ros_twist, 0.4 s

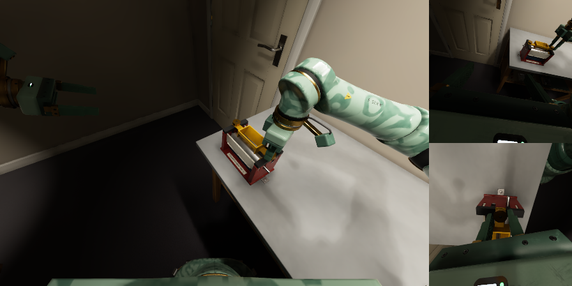R 431 -169 140, -1 0 -100, -76 65 0, 31. L 538 354 250, 47 -77 -44, -86 -52 0, 110. Base. Head 0 50. Camera 178 1 486, 64 0 -77, 0 -100 0

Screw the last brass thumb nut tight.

right_twist: {linear: {x: 0.000, y: -0.001, z: 0.000}, angular: {x: 0.00, y: 0.00, z: 0.80}}
right_gripper: {position: 0.043}
left_twist: {linear: {x: 0.000, y: 0.000, z: 0.000}, angular: {x: 0.00, y: 0.00, z: 0.00}}
left_gripper: {position: 0.110}
cmd_vel: {linear: {x: 0.000, y: 0.000}, angular: {z: 0.000}}
head: {pan: 0.00, tilt: 0.00}
